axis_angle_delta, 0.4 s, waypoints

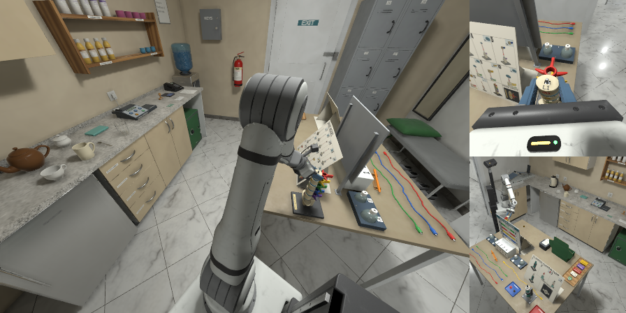R -14 -534 238, -61 -54 -58, -67 75 0, 39. Base. Head -52 39. Camera -24 82 743, 47 -61 -63, -79 -61 0

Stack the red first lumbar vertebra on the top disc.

position: 0.0 0.0 -0.2; gripper: 5.3
head: -0.1 0.0
